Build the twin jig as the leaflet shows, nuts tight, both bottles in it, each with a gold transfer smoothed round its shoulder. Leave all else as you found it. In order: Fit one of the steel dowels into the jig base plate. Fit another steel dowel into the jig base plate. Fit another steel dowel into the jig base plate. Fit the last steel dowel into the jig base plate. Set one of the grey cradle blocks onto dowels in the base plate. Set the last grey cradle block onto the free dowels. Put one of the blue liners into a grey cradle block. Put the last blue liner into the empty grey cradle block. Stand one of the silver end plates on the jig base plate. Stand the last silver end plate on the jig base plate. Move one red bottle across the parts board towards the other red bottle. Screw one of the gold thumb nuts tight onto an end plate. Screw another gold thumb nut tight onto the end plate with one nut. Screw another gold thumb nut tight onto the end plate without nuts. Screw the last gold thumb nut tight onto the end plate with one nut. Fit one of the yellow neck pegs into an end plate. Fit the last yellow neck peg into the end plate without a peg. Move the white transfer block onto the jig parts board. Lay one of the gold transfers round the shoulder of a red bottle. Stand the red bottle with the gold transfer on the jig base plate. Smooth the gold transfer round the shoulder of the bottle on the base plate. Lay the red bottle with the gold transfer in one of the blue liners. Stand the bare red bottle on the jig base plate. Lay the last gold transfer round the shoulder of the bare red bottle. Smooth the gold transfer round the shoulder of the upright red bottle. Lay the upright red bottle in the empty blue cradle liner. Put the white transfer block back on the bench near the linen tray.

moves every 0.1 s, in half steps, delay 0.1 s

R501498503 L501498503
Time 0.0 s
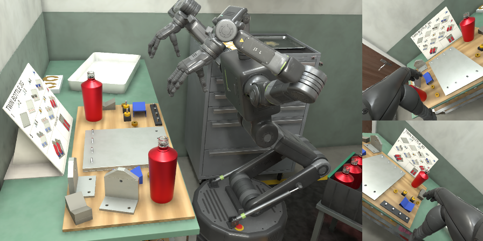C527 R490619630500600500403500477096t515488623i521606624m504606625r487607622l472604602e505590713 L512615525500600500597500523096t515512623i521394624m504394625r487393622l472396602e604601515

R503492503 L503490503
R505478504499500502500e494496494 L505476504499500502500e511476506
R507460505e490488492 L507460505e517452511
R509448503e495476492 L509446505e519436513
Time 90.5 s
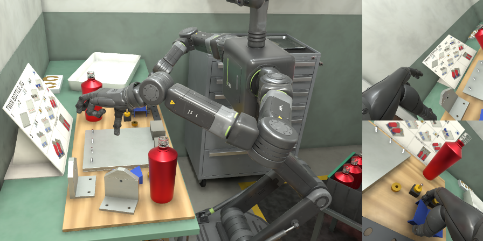C527 R463683620500600500401500486054t515509625i524577626m506577625r490540565l479539558e519617695 L450619474460591514585542470096t516512623i524395624m506394625r490460566l479461560e559608435

Rt501520498i499490498m500490497r500500497l501501497
Rt501521497i499489498m500488497r500500497
Rr500500497l500500498
Rr500500497l500500498
hold
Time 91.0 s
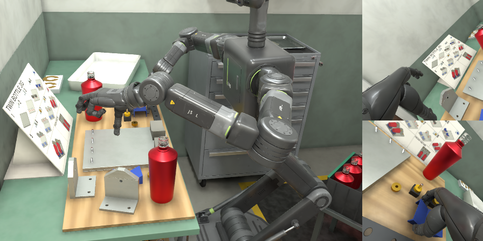C527 R463683620500600500401500486052t515509624i524576625m507576625r490540560l479540555e519617695 L450619474460591514585542470096t516512623i524395624m506394625r490460566l479461560e559608435

Rr500501497l500501498
R502488501
R502472501
R505458485r499501498l500501498
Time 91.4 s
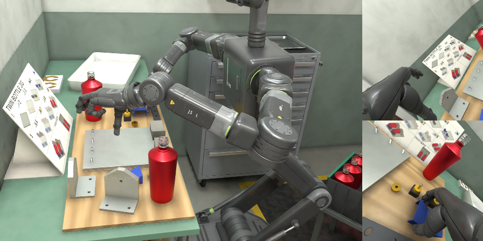C527 R463680620500600499401500486052t515509624i524576625m507576625r490541558l479541553e519617695 L450619474460591514585542470096t516512623i524395624m506394625r490460566l479461560e559608435

R516456457501500503500
R525458430
R529462415499498502500r500502499e430506451
R531462409499498504500e423504438
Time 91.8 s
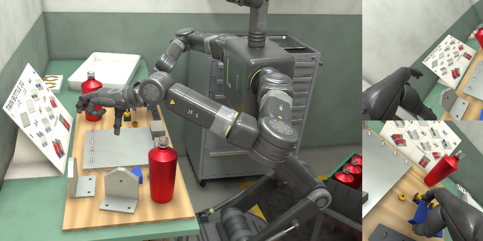C527 R467672607499600500401499485052t515509624i524576625m507576625r490542556l478542551e510617689 L450619474460591514586542470096t516512623i524395624m506394625r490460566l479461560e559608435

R531462409e418504426
R531464409499500502500e418506415
R531464409499498502500e423502408
R535464409499498504500e429502397
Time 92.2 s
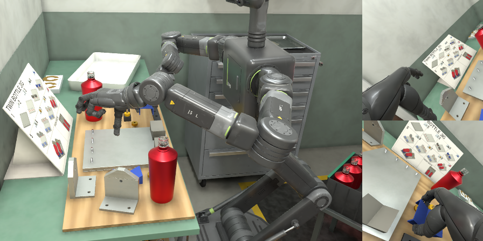C527 R473664588497600499401496484052t515509624i524576625m507576625r490543556l478542551e493618671 L450619474460591514586542470096t516512623i524395624m506394625r490460566l479461560e559608435

R537468409501498504500e434498389
R543486416500498506500e446504385
R550508427497498508500e462512395
R548522445497498508500e474504414
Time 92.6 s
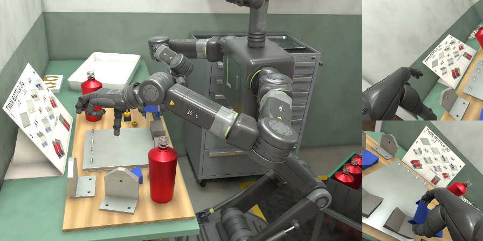C527 R482662569492600498402492483052t515509624i524576625m507576625r490543556l478542551e481619648 L450619474460591514586542470096t516512623i524395624m506394625r490460566l479461560e559608435

R533524467497498508500e484498443
R518518485e492498469
R508510496e498506487
R504504501e499504496
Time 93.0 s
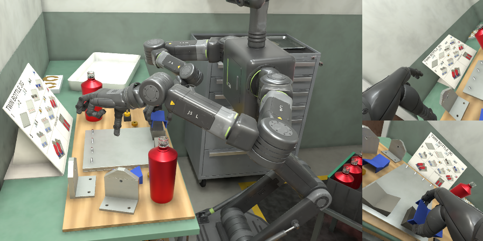C527 R487666564489599497402488483052t515509624i524576625m507576625r490543556l478542551e479619640 L450619474460591514585542470096t516512623i524395624m506394625r490460566l479461560e559608435

Re501502498
R502498501
hold
hold
hold
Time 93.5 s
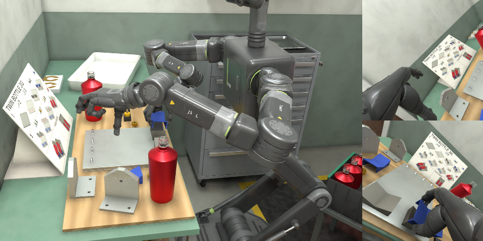C527 R487666564489599497402489482052t515509624i524576625m507576625r490543556l478542551e479620640 L450619474460591514586542470096t516512623i524395624m506394625r490460566l479461560e559608435

hold
hold
R501498504
R502498505
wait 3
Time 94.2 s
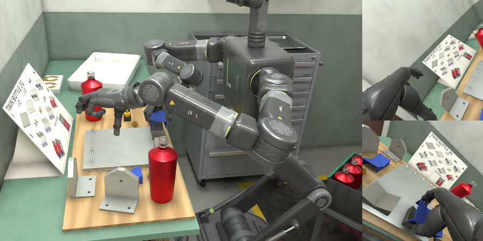C527 R487666564489599497402489482052t515509624i524576625m507576625r490543556l478542551e479620640 L450619474460591514585542470096t516512623i524395624m506394625r490460566l479461560e559608435

R499498502501498492500
R497500503501496485500
R494500504502498484500
R497500503501498485500
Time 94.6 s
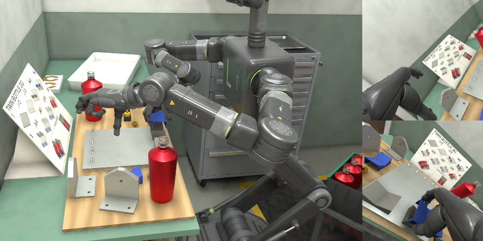C527 R486666565497600498402497481052t515509624i524576625m507576625r490543556l478542551e480619643 L450619474460591514585542470096t516512623i524395624m506394625r490460566l479461560e559608435

R497498503502498490500
hold
hold
hold
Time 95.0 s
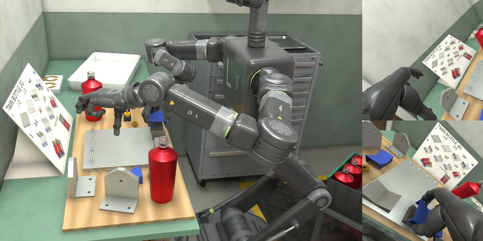C527 R486666565502600499402501480052t515509624i524576625m507576625r490543556l478542551e480619644 L450619474460591514585542470096t516512623i524395624m506394625r490460566l479461560e559608435

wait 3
R506500502497500508500
R512500502495502513500
R514502503495502515500
R509502503495500513500
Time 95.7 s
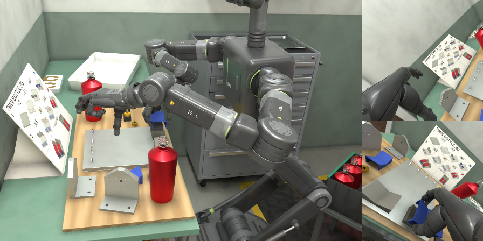C527 R487667565496600497402495481052t515509624i524576625m507576625r490543556l478542551e480620643 L450619474460591514586542470096t516512623i524395624m506394625r490460566l479461560e559608435

R504508501497500509500
R499510502
R497508501501500498500
R496502501502500494500
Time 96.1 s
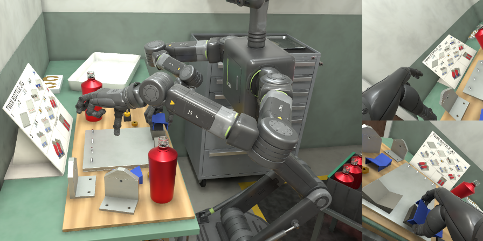C527 R487669565490599495402490481052t515509624i524576625m507576625r490543556l478542551e480622643 L450619474460591514586542470096t516512623i524395624m506394625r490460566l479461560e559608435

R496502501502500488500
R493502502502500484500
R497504503503500486500e501492509
R501504503502500490500
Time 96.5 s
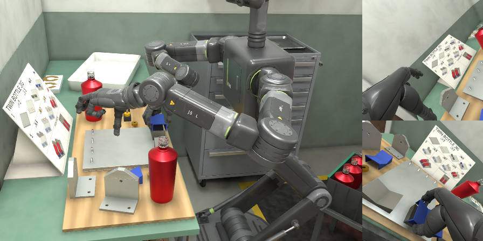C527 R486670565500600497402499481052t515509624i524576625m507576625r490543556l478542551e481621644 L450619474460591514585542470096t516512623i524395624m506394625r490460566l479461560e559608435

R502502501
hold
hold
hold
R501512503
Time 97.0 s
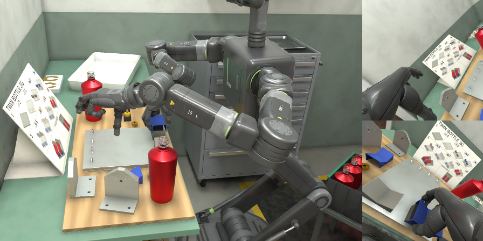C527 R486670564503600497402502481052t515509624i524576625m507576625r490543556l478542551e481621645 L450619474460591514586542470096t516512623i524395624m506394625r490460566l479461560e559608435

R501524503
R501528503
R503524503
R503514503
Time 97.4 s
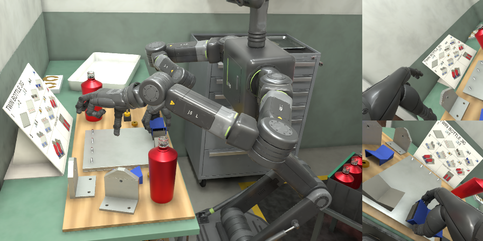C527 R486675565503600497402502481052t515509624i524576625m507576625r490543556l478542551e481625645 L450619474460591514586542470096t516512623i524395624m506394625r490460566l479461560e559608435

hold
hold
Rt501516499i499492499m500492498
R502496501t500505500i500497500m500497500
Rt500499500i500501500m500501500
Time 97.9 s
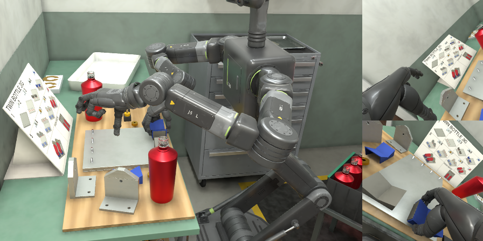C527 R486676565502600497402502481053t515509624i524576625m507576625r490543556l478542551e481625645 L450619474460591514585542470096t516512623i524395624m506394625r490460566l479461560e559608435

R501492503t500499500i500501500m500501500
R501478503t500499500i500502500m500502500
R501462503t500498500i500502500m500502500
R502456501t500495500i500507500m500507500r500499501l500499501e493470495
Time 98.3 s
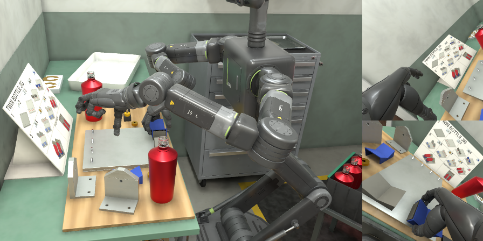C527 R486673565503600497402502481057t515507624i524579625m507579625r490543556l478542551e481623645 L450619474460591514585542470096t516512623i524395624m506394625r490460566l479461560e559608435

R502460501t500492500i500512500m500512500r500499502
R501476503t500496500r500498506l501498505
R501490503t499500500i500506500r500499504l501499504
Rt500502500r500499507l501498504
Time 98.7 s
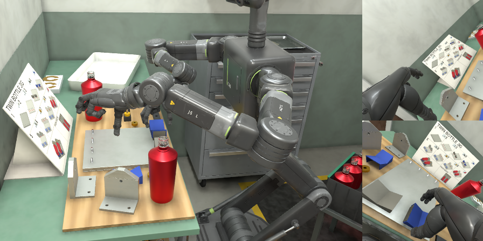C527 R486667565503600497402502481075t515500624i524590626m507590625r490541560l478540554e480619645 L450619474460591514585542470096t516512623i524395624m506394625r490460566l479461560e559608435

Rr500499505l500500504
R500498500r500499503l500500504
R499494491500492500500r500500502l500500502
R497488480499484502500
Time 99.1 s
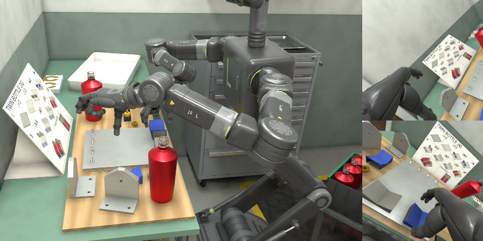C527 R486667564503600497402502480074t515502624i524591626m507591625r490540565l478539559e480619644 L450619474460591514585542470096t516512623i524395624m506394625r490460566l479461560e559608435

R493486468499474502500
R490488456499466502500
R490488452500462500500
R489488449500462500500
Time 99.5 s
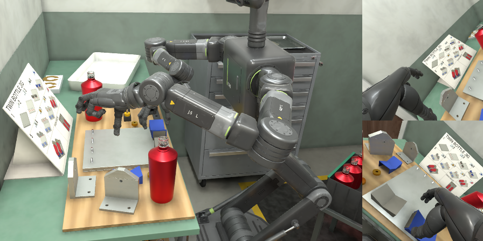C527 R484665556502600498408501460074t515502624i524591626m507591625r490540566l478539559e479617642 L450619474460591514585542470096t516512623i524395624m506394625r490460566l479461560e559608435

R488488451499462502500
R488488451499462502500e495486483
R488488451497462501500e496486482
R489488449497462501500
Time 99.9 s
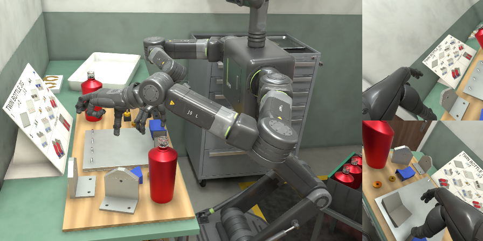C527 R482663545502600499423501436074t515502624i524591626m507591625r490540566l478539559e478614638 L450619474460591514585542470096t516512623i524395624m506394625r490460566l479461560e559608435

R489488449497462501500
R489488449499462502500
R491494450499462502500
R491502450499462502500
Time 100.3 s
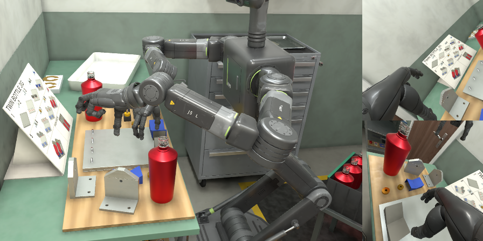C527 R479661534502600500444501417074t515502624i524591626m507591625r490540566l478539559e477613632 L450619474460591514586542470096t516512623i524395624m506394625r490460566l479461560e559608435

R488510451497460501500
R488514451497460501500
R490516452499462502500
R491516450499462502500
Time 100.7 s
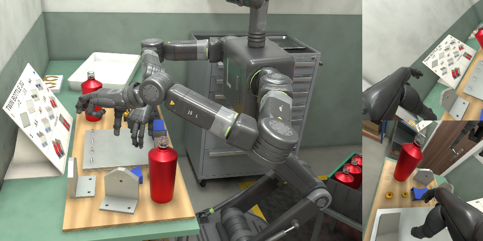C527 R476663523501600499470500405074t515502624i524591626m507591625r490540566l478539559e477615624 L450619474460591514586542470096t516512623i524395624m506394625r490460566l479461560e559608435

R489516449499462502500
R488514451499462502500
R488514451499460502500
R488514451499460502500
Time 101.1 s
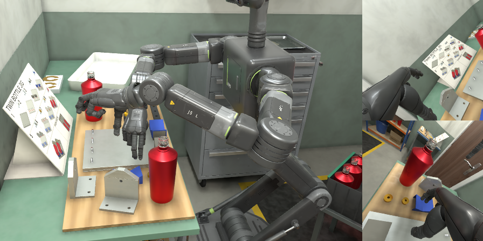C527 R474667511501600500497500400074t515502624i524591626m507591625r490540566l478539559e478619612 L450619474460591514586542470096t516512623i524395624m506394625r490460566l479461560e559608435

R490516452499462502500
R490516456499466502500
R494518470499476502500
R497520484497486501500
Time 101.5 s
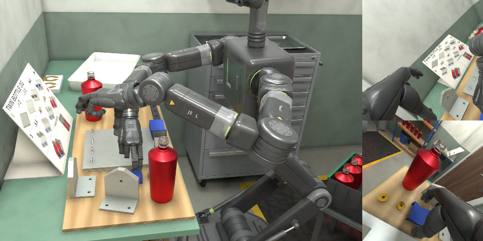C527 R471671501501600500523500403074t515502624i524591626m507591625r490540566l478539559e482623598 L450619474460591514586542470096t516512623i524395624m506394625r490460566l479461560e559608435

R499516496
R499508502499498502500
hold
hold
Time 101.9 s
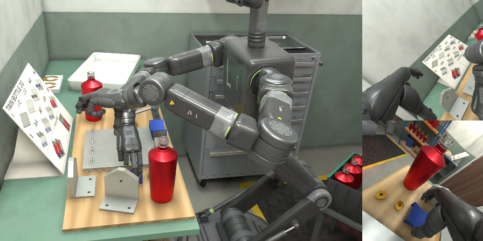C527 R471674500500600500528500404074t515502624i524591626m507591625r490540566l478539559e483625597 L450619474460591514585542470096t516512623i524395624m506394625r490460566l479461560e559608435

hold
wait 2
R502510501
R504524501e504506495
R503530503500502500500
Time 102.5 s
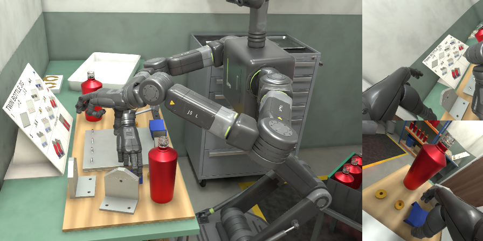C527 R471677499500600500528500404074t515502624i524591626m507591625r490540566l478539559e483626596 L450619474460591514586542470096t516512623i524395624m506394625r490460566l479461560e559608435

R501526503
R501524503
R504520501
R503510503
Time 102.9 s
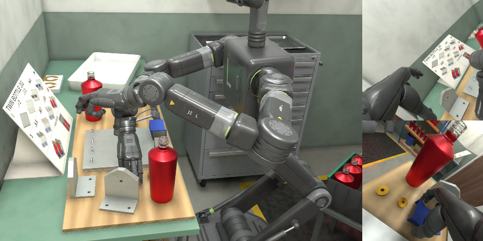C527 R471682499500600500527500404074t515502624i524591626m507591625r490540566l478539559e484628596 L450619474460591514586542470096t516512623i524395624m506394625r490460566l479461560e559608435

R501502503
hold
hold
Rt500503500i500498500m500497500
Rt500505500i500496500m500495500
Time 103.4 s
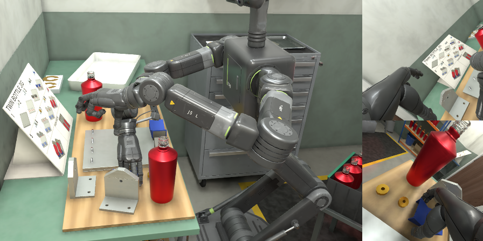C527 R471683500500600500527500404073t515503624i524591626m507590625r490540566l478539559e484629596 L450619474460591514585542470096t516512623i524395624m506394625r490460566l479461560e559608435

Ri500496500
Rt500505500i500496500m500495500
Rt500504500i500496500m500495500
Rt500504500i500496500m500495500
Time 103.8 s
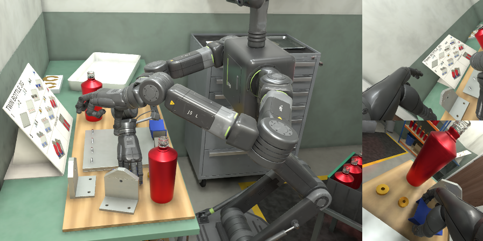C527 R471683499500600500527500404061t515508624i524585626m507584625r490540566l478539559e484629596 L450619474460591514585542470096t516512623i524395624m506394625r490460566l479461560e559608435

Rt500504500i500496500m500495500
Rt500504500i500496500m500495500
Rt500499500i500495500m499500500
Ri500495500
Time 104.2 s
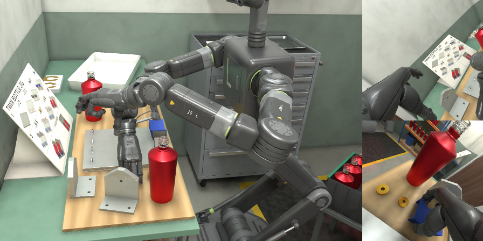C527 R471683499500600500527500404056t516510625i524581626m506580626r490540566l478539559e484629596 L450619474460591514585542470096t516512623i524395624m506394625r490460566l479461560e559608435

Rt499501500i499500500m500499500
Rt500510500i499498500m500495499r500500499
Rt501519498i499494499m500491498r500500497l501501498
Rt502522497i500490498m500489497
